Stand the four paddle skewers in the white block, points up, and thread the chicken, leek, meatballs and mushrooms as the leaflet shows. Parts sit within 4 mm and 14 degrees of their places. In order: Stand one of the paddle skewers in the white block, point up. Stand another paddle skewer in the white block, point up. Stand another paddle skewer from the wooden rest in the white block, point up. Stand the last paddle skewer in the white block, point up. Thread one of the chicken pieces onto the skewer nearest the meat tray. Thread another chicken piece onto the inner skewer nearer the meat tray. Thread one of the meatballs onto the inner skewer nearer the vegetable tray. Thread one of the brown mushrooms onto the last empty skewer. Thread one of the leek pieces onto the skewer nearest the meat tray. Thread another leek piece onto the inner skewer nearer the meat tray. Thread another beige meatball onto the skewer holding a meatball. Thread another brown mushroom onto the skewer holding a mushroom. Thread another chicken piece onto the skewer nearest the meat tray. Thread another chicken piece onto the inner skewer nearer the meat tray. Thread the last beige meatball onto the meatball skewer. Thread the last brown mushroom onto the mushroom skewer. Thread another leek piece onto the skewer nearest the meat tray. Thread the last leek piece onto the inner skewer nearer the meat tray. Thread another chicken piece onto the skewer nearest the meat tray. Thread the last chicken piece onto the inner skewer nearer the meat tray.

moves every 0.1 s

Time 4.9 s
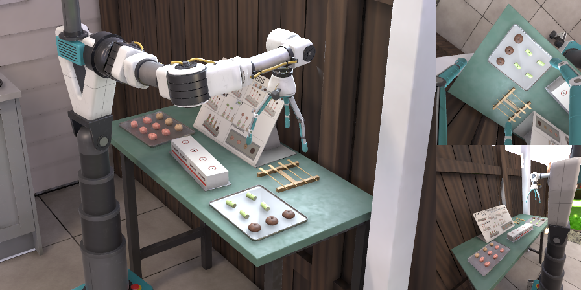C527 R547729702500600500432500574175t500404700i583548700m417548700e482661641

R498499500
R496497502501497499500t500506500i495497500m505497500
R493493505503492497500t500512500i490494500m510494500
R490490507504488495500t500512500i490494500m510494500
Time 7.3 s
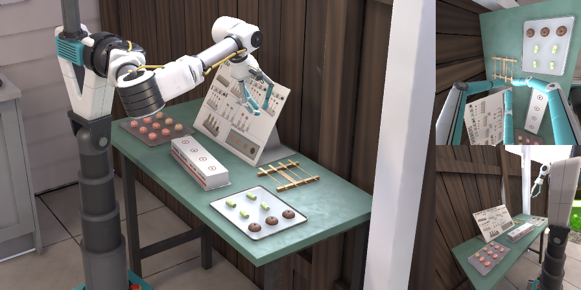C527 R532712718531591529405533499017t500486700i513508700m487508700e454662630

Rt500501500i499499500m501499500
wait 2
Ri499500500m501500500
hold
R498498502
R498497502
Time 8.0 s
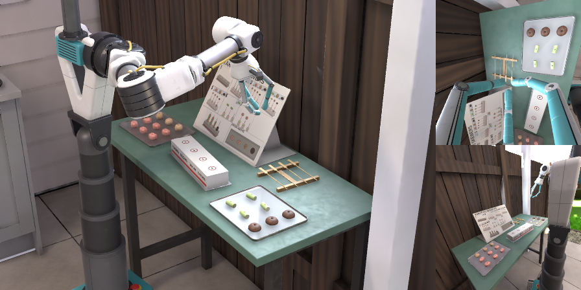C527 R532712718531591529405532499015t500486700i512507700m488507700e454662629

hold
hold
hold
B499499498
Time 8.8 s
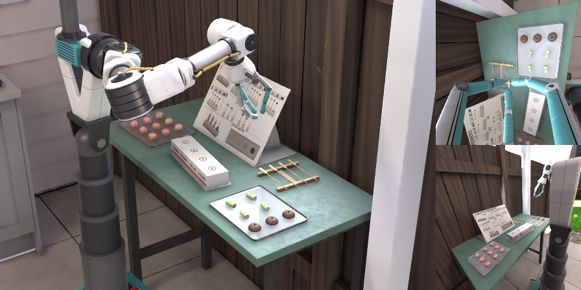C527 R529711706532591527406532505014t500486700i512507700m488507700e447662621

hold
hold
hold
hold
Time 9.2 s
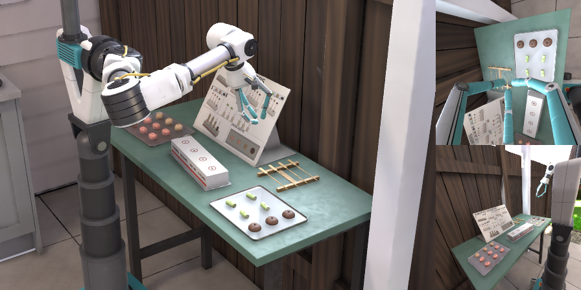C527 R530712701533591527405532506014t500486700i512507700m488507700e445662619

hold
hold
hold
hold
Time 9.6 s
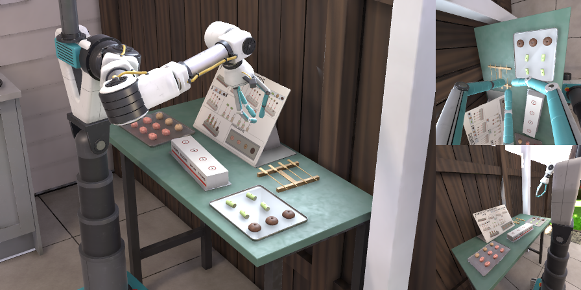C527 R529711702533591527406532506014t500486700i512507700m488507700e445662619

hold
hold
hold
R502512511499490500500
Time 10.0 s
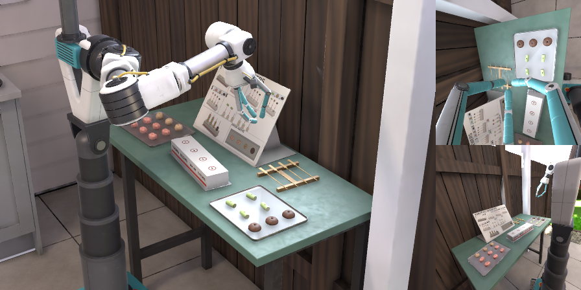C527 R529711702533591527406532506014t500486700i512507700m488507700e445662619

R506527522499479500500
R510541532499468500500
R511547536499464499500
R511549538500461497500
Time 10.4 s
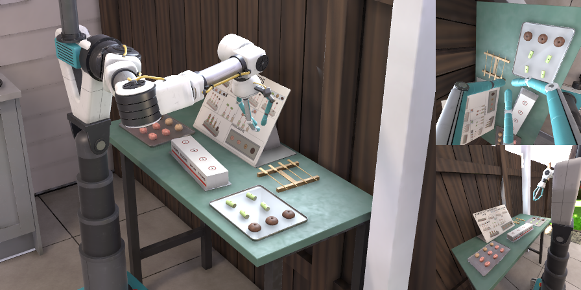C527 R531724712522591535409532475014t500486700i512507700m488507700e455665621

R510550539502461496500
R510550539504461495500
R511551539506462494500
R511551539507462492500
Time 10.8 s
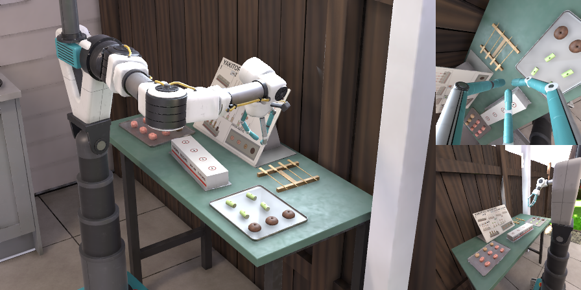C527 R535742726507589546433538437014t500486700i512507700m488507700e471670626

R511551538509462491500
R510551538510463490500
R510551538512464489500
R509554536513467489500
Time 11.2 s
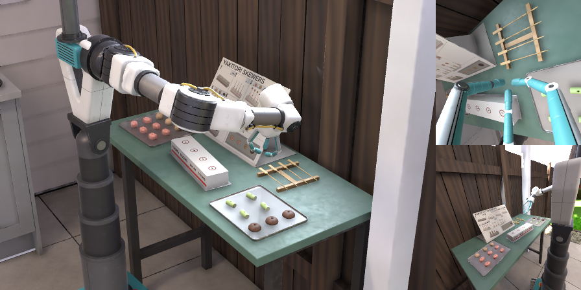C527 R538761741492583556472552419014t500486700i512507700m488507700e487676636

R508556532512471489500
R505552522509481492500
R502543511505490495500
R499526503
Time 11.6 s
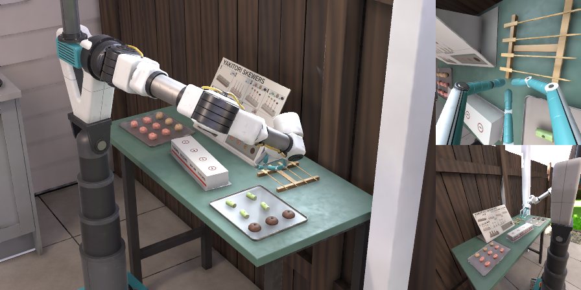C527 R540780750482577562499563422014t500486700i512507700m488507700e499682646

hold
hold
R498498501500500499500
hold
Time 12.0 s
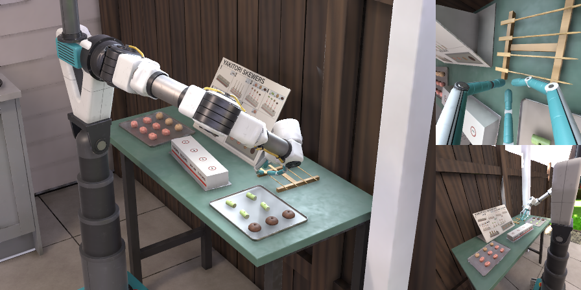C527 R540783750483577562501563422014t500486700i512507700m488507700e499683647

R500500501
R507505504
R515510508
R515513509500501499500
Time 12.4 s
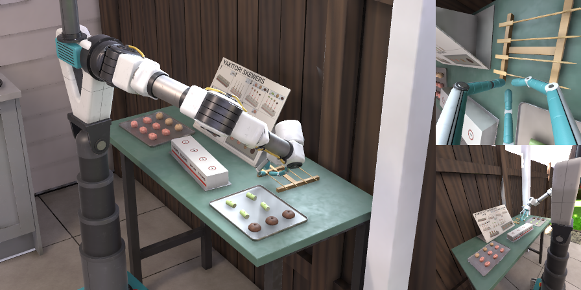C527 R543785751483577562501563422014t500486700i512507700m488507700e501684649

R510513507e511505513
R504512503
R502510502
R501507501
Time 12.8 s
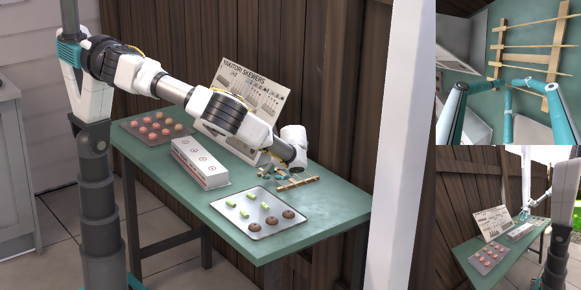C527 R546790753484577562501563423014t500486700i512507700m488507700e504686653

hold
R499499500500500500500
hold
Rt500502500i499499500m501499500
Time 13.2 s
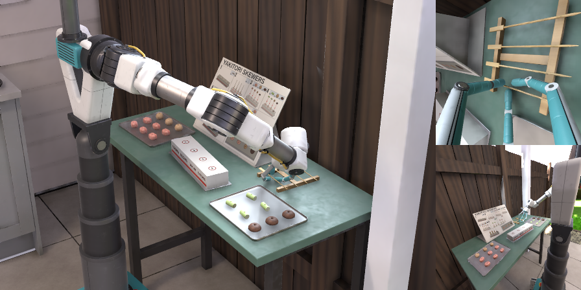C527 R546791753484577562501563422014t500487700i512507700m488507700e505686653

R498499501t500502499i498498499m502498499
Rt500503500i498499500m502499500
Rt500502499i498499499m502499499
Rt500501500
Ri499500500m501500500
Rt500501500i499500500m501500500
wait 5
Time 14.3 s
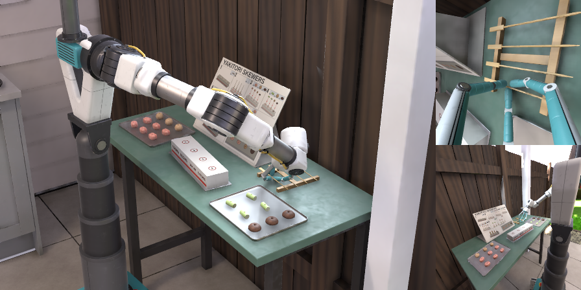C527 R546791753484577562501563422007t500490699i508505699m492505699e505687653

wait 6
R498497499
hold
hold
hold
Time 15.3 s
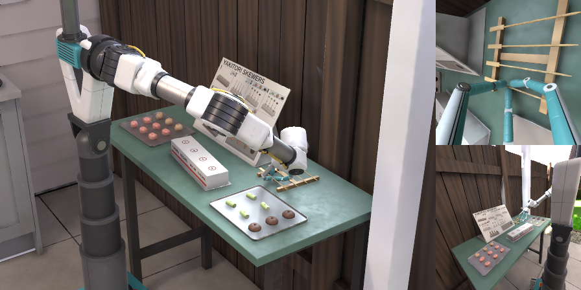C527 R546791753484577562501563422007t500490699i508505699m492505699e504686653

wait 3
Rt500498500i501500500m499500500
Rt500497500i503501500m497501500
Rt500497501
Ri502501501m498501501
Rt500499500
R498499501
hold
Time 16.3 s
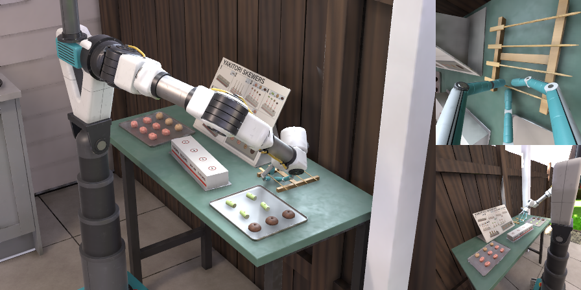C527 R546791753484577562501563422013t500487699i512507700m488507700e504686653

Rt500501500i499499499m501499499
R498499500i497499499m503499499
Rt500502500i498499500m502499500
Ri499499500m501499500
Ri499499500m501499500
hold
Rt500501500i498499500m502499500
Rt500502500
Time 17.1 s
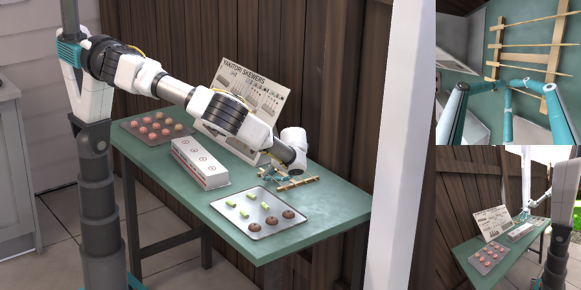C527 R546791753484577562501563422007t500489699i508505699m492505699e504686653

Rt500501500
Rt500501500i499499500m501499500
Ri498499500m502499500
hold
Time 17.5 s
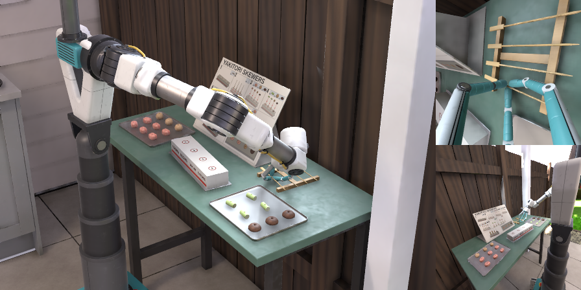C527 R546791753484577562501563422005t500490699i508504699m492504699e504686653

Rt500501499
Rt500501500
hold
hold
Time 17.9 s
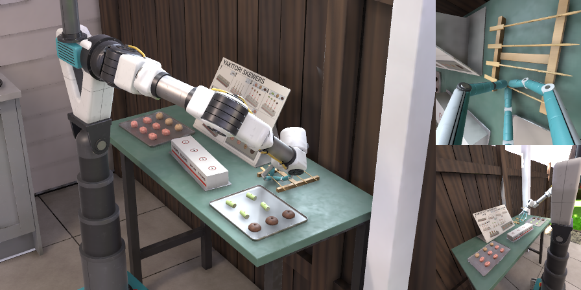C527 R546791753484577562501563422004t500491699i507504700m493504700e504686653

R498498501
R498497501
hold
R498495500
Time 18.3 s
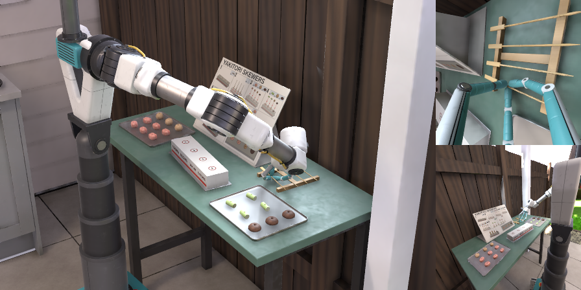C527 R546791753484577562501563422004t500491699i507504700m493504700e504686653

R497490502m501500499
R495483504
R492479507
R489477510
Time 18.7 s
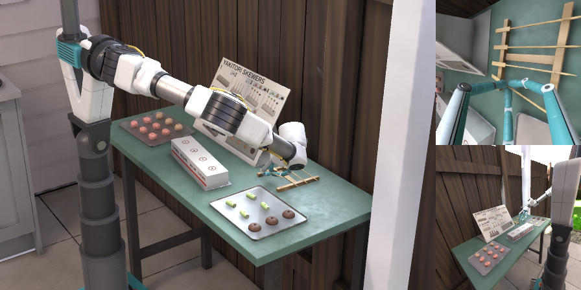C527 R545786754484577562501563422003t500491699i507503700m493504699e503685652

R488478513t500501500
R488480513
R491486510500500501500
hold
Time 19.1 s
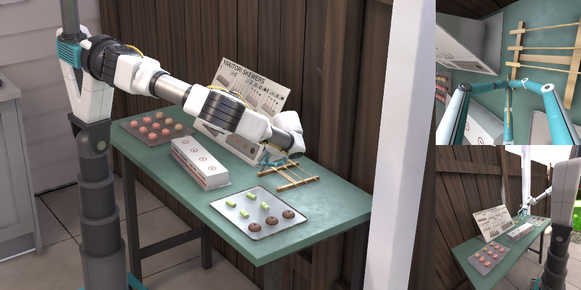C527 R541779758484577562501563422002t500492699i506503700m493504699e503683650

hold
Rm502499500
hold
Rt500505500i496498500m503498501
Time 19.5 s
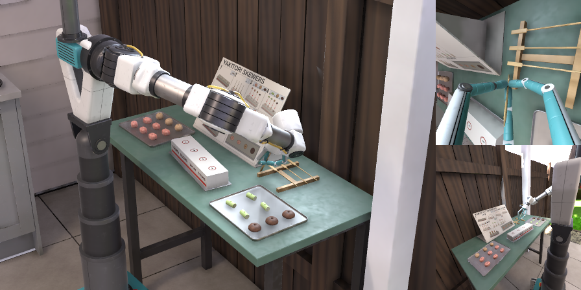C527 R541779759483576562500563422002t500492699i506503700m494504699e503683651

Rm499501500
Rt500501499i498499499m501499499
Rt500499499
Ri499500499
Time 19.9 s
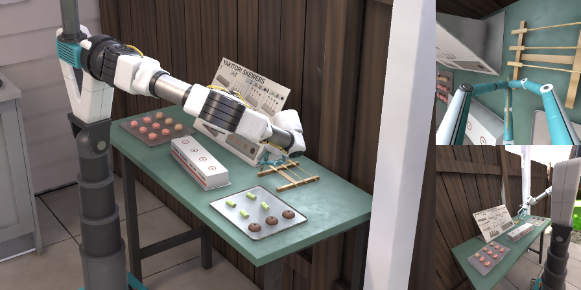C527 R541779759483576562500563422001t500493699i505503699m493504699e503683651

Ri499501500
hold
hold
R493486505492501496500t500501500i499499499m503499499
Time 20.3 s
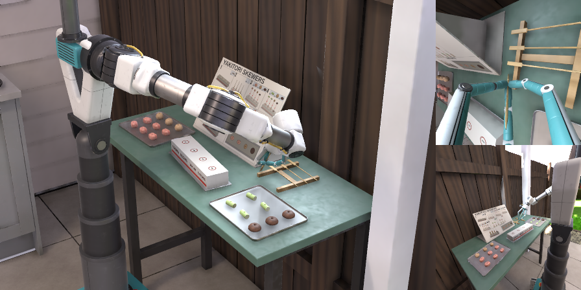C527 R541779759483576562500563422001t500492699i505504700m493504699e503683651

R488475511484503491500i499498499
R485466516477505487500
R484467516473506485500
R484469514472503483500
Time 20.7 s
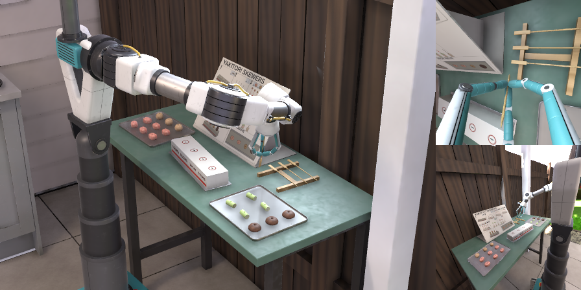C527 R537771762496590543503543410001t500492700i505503699m494504699e505679653

R482471509472496483500t500502499i498500499m502498499
R477473498475484486500
R472474487478472490500
R468478480483463496500
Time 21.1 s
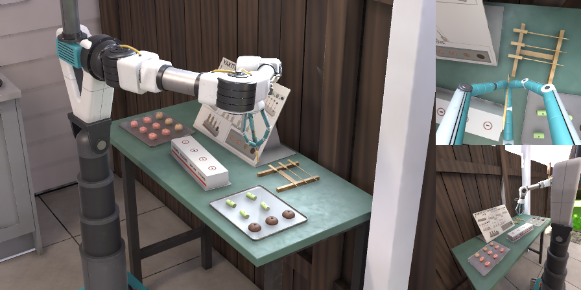C527 R531762760510598515523512404001t500493699i505504699m494503699e512675663

R465481479486459500500i499498500
R462483486489457503500
R458485496490457504500e504490508
R450487513492459504500e514488525
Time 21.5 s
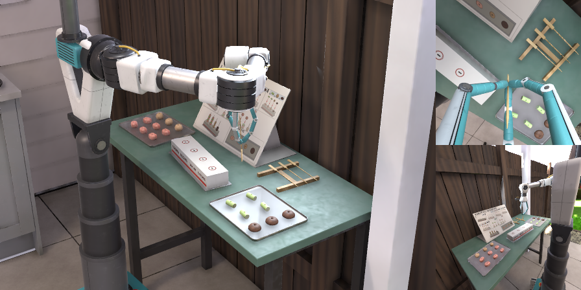C527 R520756754506600506564501423001t500493699i506503700m494503699e512673664

R445489529494463503500e521486542
R444494545496470503500
R447498554498477502500
R450499559499482501500
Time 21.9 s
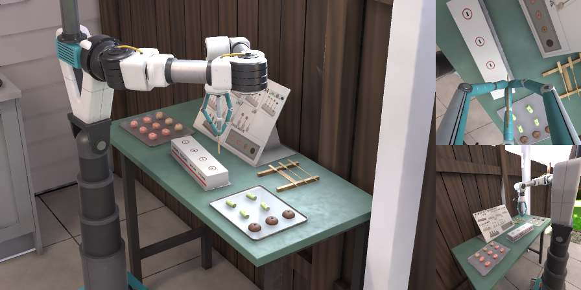C527 R499753767501600499592499460001t500493699i506503700m494503699e522668684

R450500560500485501500
R450500561500486501500e510495581
R451501560501486501500
R454502556501486500500
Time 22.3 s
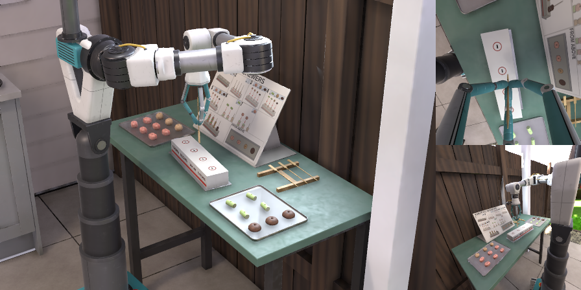C527 R483754786500600499597499476001t500493699i506503700m494503699e526667716

R459504548501488500500
R472510532501492500500
R484516517
R494513506
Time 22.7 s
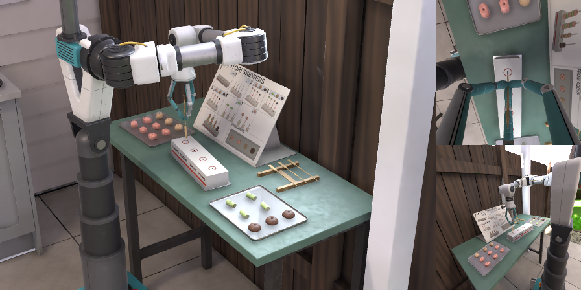C527 R470757803501600499599499490001t500493699i506503700m494503699e524669735

R498507501501499500500t500501500i498500499m503499499
R499501500
hold
Rm502498499
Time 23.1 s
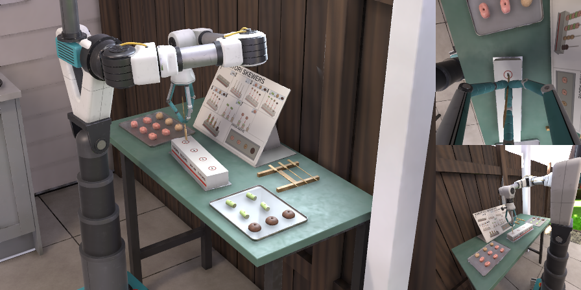C527 R470759803501600500600499491001t500493700i505503699m495504699e524670736

R498499500500501500500
R498499500500507500500
R497500500500513500500i499499499
R497501500500514500500m502499499
